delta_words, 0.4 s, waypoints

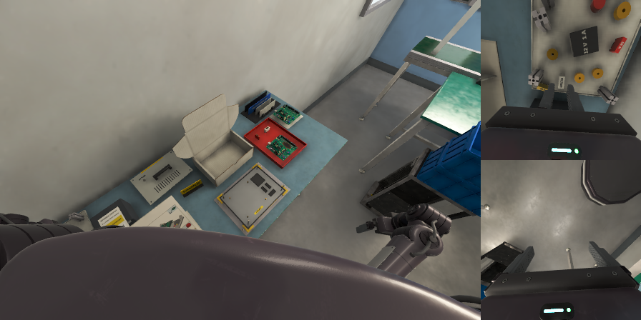R 508 692 112, 0 100 0, -99 0 17, 110. L -587 674 78, 0 100 0, -72 0 69, 25. Base. Head 10 58. Camera 741, 0 85 53, 100 0 0

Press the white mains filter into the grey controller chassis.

R right 0 tipaway 0 L down 42 away 1 cw 1 B500500500 E500500
